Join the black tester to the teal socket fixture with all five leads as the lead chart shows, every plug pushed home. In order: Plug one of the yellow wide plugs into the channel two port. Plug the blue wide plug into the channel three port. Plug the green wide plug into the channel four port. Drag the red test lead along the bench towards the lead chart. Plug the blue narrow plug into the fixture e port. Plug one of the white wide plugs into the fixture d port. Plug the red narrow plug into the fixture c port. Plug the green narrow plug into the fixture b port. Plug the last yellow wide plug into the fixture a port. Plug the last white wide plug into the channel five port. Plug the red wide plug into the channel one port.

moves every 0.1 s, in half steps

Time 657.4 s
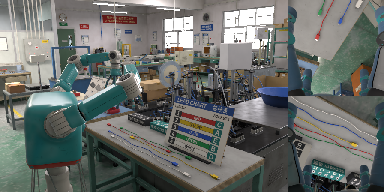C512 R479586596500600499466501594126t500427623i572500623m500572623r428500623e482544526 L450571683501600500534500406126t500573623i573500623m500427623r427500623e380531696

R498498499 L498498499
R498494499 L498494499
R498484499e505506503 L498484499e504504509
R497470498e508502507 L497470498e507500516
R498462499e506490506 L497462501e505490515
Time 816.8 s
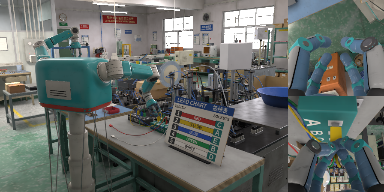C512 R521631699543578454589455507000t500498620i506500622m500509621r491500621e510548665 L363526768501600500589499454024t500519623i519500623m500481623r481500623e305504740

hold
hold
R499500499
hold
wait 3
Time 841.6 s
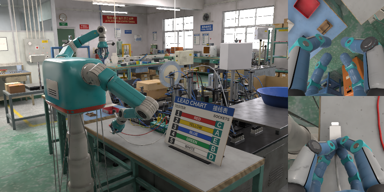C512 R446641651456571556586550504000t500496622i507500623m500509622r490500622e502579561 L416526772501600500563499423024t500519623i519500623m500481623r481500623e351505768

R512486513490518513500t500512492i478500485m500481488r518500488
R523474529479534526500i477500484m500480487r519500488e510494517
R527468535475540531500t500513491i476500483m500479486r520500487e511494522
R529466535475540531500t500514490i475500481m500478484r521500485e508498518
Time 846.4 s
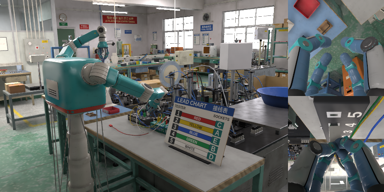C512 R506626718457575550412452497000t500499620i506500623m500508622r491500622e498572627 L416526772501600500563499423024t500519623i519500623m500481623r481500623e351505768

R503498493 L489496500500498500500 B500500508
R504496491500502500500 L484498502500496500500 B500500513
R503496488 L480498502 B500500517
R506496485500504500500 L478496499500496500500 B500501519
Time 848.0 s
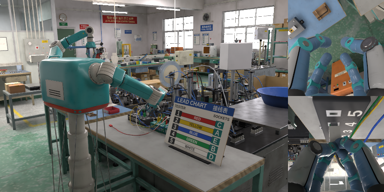C512 R505626718456576549412452496000t500499620i506500623m500508622r491500622e511575622 L392526774501600500576499435024t500519623i519500623m500481623r481500623e329505758

R504498493 L509498501500502500500
R503498495
hold
hold
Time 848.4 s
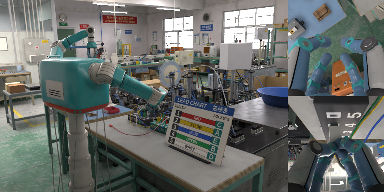C512 R506626717457576549412452497000t500499620i506500623m500508622r491500622e511576621 L393526774501600500575499434024t500519623i519500623m500481623r481500623e330505758

L499498497
R499496497500502500500
hold
R498496499500500500500 B500500500
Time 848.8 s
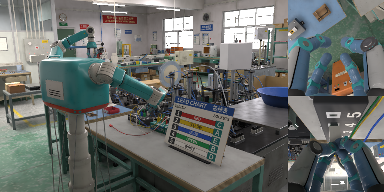C512 R506626717457576550412452498000t500499620i506500623m500508622r491500622e512576621 L394526774501600500575499434024t500519623i519500623m500481623r481500623e330505758

hold
R496502502497494501500
R500510507492488502500
R502514513491486504500
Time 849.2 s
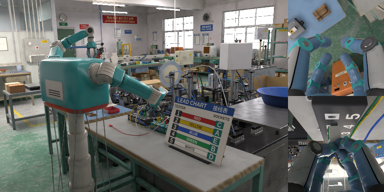C512 R505627718454577545413451495000t500499620i506500623m500508622r491500622e510575625 L393526774501600500575499434024t500519623i519500623m500481623r481500623e330505758

R498512511491488504500
R497508505493492503500
R497504501
R499504497
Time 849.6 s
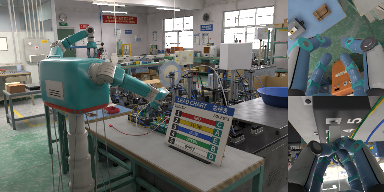C512 R505630719450577539415449492000t500499620i506500623m500508622r491500622e507573633 L393526774501600500575499434024t500519623i519500623m500481623r481500623e330505758

R499504497
R498502499
Rm500467469
R498500499498500499500
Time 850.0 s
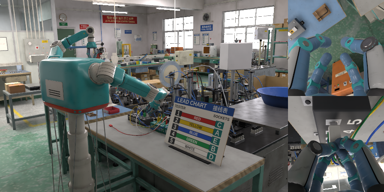C512 R505630719450577539415449492000t500499620i506500623m500508622r491500622e507573633 L393526774501600500575499434024t500519623i519500623m500481623r481500623e330505758

hold
hold
R499504497503492502500
R501508498506484501500
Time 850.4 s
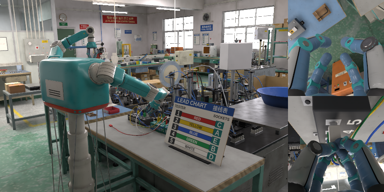C512 R505631719448577538415448489000t500499620i506500623m500508622r491500621e506573634 L393526774501600500575499434024t500519623i519500623m500481623r481500623e330505758

R501510498504488500500
R499514497500496500500
R499518497
R500522496
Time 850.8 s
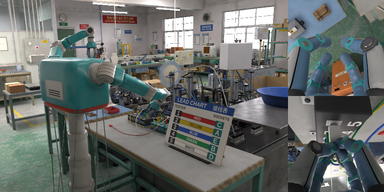C512 R505631720446575537416448483000t500499620i506500623m500508622r491500622e504572637 L393526774501600500575499434024t500519623i519500623m500481623r481500623e330505758

R500522496
R500522496
R499512497
R499508494
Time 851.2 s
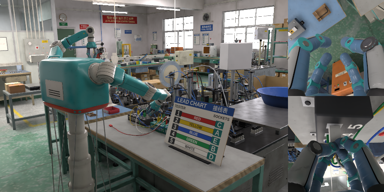C512 R505633720446575537416448483000t500499620i506500623m500508622r491500622e503572638 L393526774501600500575499434024t500519623i519500623m500481623r481500623e330505758

R498502496
R499496497
R499494497
hold
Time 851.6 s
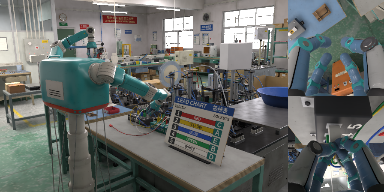C512 R505632719446576536416448484000t500499620i506500623m500508622r491500621e504572637 L393526774501600500575499434024t500519623i519500623m500481623r481500623e330505758

Rt500518485i466500469m500469473r530500475
Rt500514490i472500478m500475481r524500482
Rt500513490m500476481 L499504494502496501500
Rt500507494i481500485m500483487r517500488 L506536478511474502500e485492493
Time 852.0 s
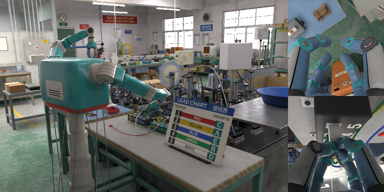C512 R505632719446576536416448484000t500499620i507500623m500508622r491500621e504572637 L393526774501600500576500435024t500519623i519500623m500481623r481500623e330505758

Rt500493500i498500495m500498497r502500497 L513570459517450503500
Rt500484503i511500500m500510501r491500502 L515586448520440505500
Rt500484503i512500501m500511502r490500502 L516590451520440505500
R498496499m500513502r489500502 L516590451521440504500
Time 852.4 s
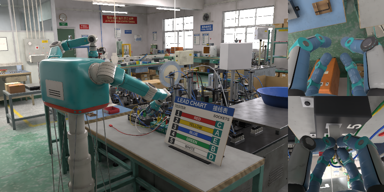C512 R505632719446576536416448484014t500486622i513500622m500513622r486500622e504572637 L397545765494599514595510472024t500519623i519500623m500481623r481500623e330506759

R499494497i506500501m500507501r494500501 L516588451521438504500
R507478493m500502500r498500500 L517588449520436505500
R510456487 L519588450520438505500e572518513
R497436477r501500500 L518590452521440504500
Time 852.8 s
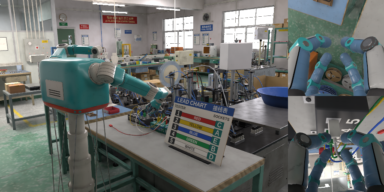C512 R507628718446576536416448484025t500481623i519500623m500519623r480500623e507571634 L401565755481595524597515520024t500519623i519500623m500481623r481500623e342510762

R481424462 L516588451525440501500
R469420448 L515588448529442494500
R464420436 L517588449534444490500
R474432421 L517590449537446490500e599538488
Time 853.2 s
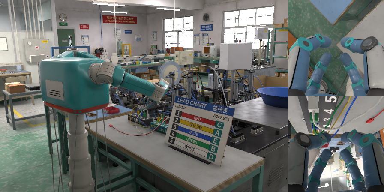C512 R501611707447577536416449484025t500481623i519500623m500519623r481500623e517569617 L405585745471589534579503561024t500519623i519500623m500481623r481500623e361519763

R489448407 L517590449537448490500e606536476
R502460398 L517588449538448488500e608540465
R508468395 L515590448538446488500e607552455
R513472395e507490446 L516588451537446490500e593568451
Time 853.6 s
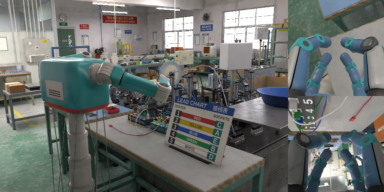C512 R501602686447576536416449485025t500481623i519500623m500519623r481500623e522565595 L408605734462580546549476584024t500519623i519500623m500481623r481500623e385529755

R514472393e500478397 L516588451534450490500e587570443
R512474392503500499500 L515584453529458492500e574560440
R512474392 L515578453523466493500e555566445
R511474394 L514570457516478493500e539564451
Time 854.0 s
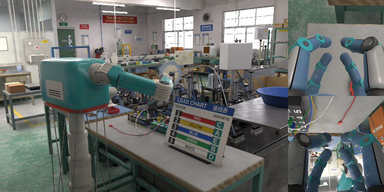C512 R504597662447576537415449484025t500481623i519500623m500519623r481500623e521559572 L412624725451572549519454587024t500519623i519500623m500481623r481500623e401544743

R510474403 L511564462509488496500e526560457
R506484440 L510560464
R503492480 L511552467
L507530481
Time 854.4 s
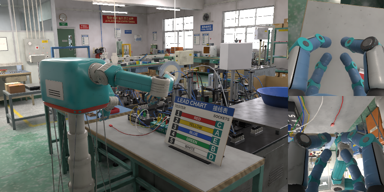C512 R505594649447576537416449484025t500481623i519500623m500519623r481500623e518551559 L415638717449570550514450585024t500519623i519500623m500481623r481500623e406556733

hold
hold
hold
R498498499
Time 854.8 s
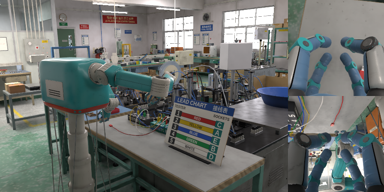C512 R505594649446576536416448484025t500481623i519500623m500519623r481500623e518551559 L415639716449571550514450585024t500519623i519500623m500481623r481500623e406557733

hold
L500498500
R500500500 L500498500
hold
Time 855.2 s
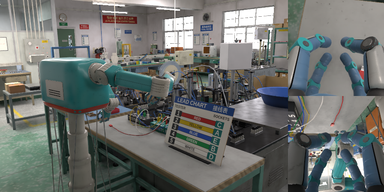C512 R506594649446576536416448484025t500481623i519500623m500519623r481500623e518552559 L415639717449571550514450585024t500519623i519500623m500481623r481500623e406557733

hold
hold
B500500499
B500500490
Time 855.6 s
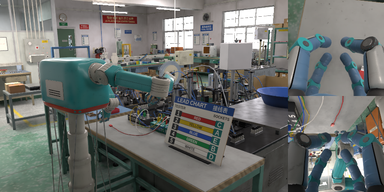C512 R506594649446576536416448484025t500481623i519500623m500519623r481500623e518552559 L415639717449571549514450586024t500519623i519500623m500481623r481500623e406557733

B500500474
R499496495 L499498497 B500499457
B500498447
R499498497 B500496441
